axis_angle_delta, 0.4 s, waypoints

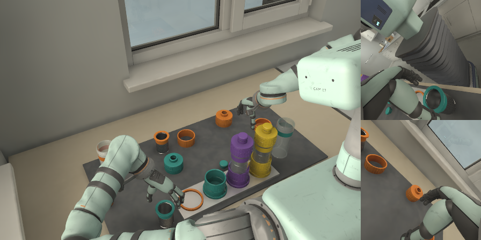R 512 -162 129, 0 0 -100, 100 -7 0, 74, tips 13 -4 104, 17 83 105, 3 83 105. L 341 239 112, 0 0 -100, 63 78 0, 72, tips 13 3 105, 18 -82 105, 4 -82 105. Base. Camera -180 427 886, 69 -33 -65, -45 -89 -3

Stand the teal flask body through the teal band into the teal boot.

right position: -3.0 -2.0 4.7; rotation: -0.01 0.01 1.00 9.1; gripper: 7.4; thumb: 0.0 0.0 0.0; index: 0.0 0.0 0.0; middle: 0.0 0.0 0.0
left position: 0.0 0.0 0.0; thumb: 0.0 0.0 0.0; index: 0.0 0.0 0.0; middle: 0.0 0.0 0.0
base: 0.0 0.0 0.0
